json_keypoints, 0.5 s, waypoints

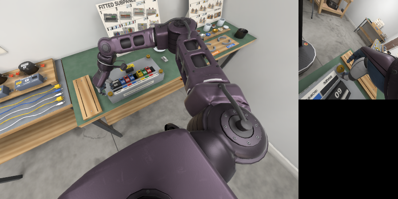R 447 10 955, -1 0 -100, -32 95 0, 21, tips 12 16 105, 13 62 105, 5 37 62, -9 34 56, -18 32 50. Base. Camera 107 -34 1372, 41 -23 -88, -50 -87 0
{"arm": {"points": [447.9, 9.8, 1075.1, 453.2, -9.7, 955.1, 440.3, 29.2, 955.2], "thumb": [12.5, 15.9, 104.8], "index": [12.7, 62.5, 105.1], "middle": [5.1, 36.6, 61.9], "ring": [-8.6, 33.6, 55.8], "little": [-18.2, 32.3, 49.8]}, "base": [0.0, 0.0, 0.000]}

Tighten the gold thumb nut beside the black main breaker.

{"arm": {"points": [446.7, 9.8, 1065.1, 453.3, -10.0, 945.1, 439.2, 29.0, 945.0], "thumb": [12.4, 16.0, 104.8], "index": [12.6, 62.2, 105.1], "middle": [5.6, 36.4, 62.5], "ring": [-8.7, 33.5, 55.8], "little": [-18.0, 32.4, 49.9]}}
